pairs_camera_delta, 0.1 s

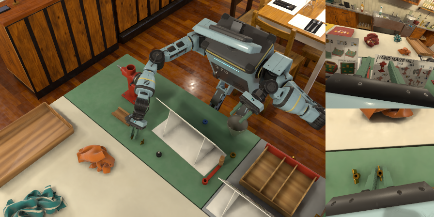R -175 162 1808, -26 89 38, -85 -40 34, 17. L 350 39 1456, -73 68 -5, -61 -62 50, 49. Base. Camera 1501, 0 -65 -76

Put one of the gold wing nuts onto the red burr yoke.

R: position x=+0 y=-5 z=-6 grip=-17
